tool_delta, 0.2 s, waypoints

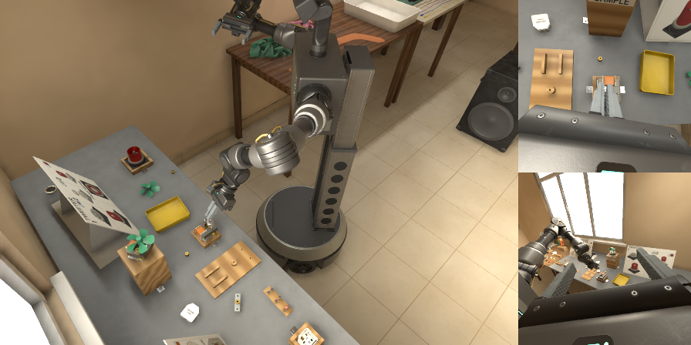R -106 646 1307, -29 7 -96, -95 -14 28, 110. L -168 1064 768, -49 82 -30, -51 1 86, 4. Base. Camera 1216, 1 73 68, 100 -1 0

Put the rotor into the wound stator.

R500501499500500500500 L491523514499500501496 B500500500
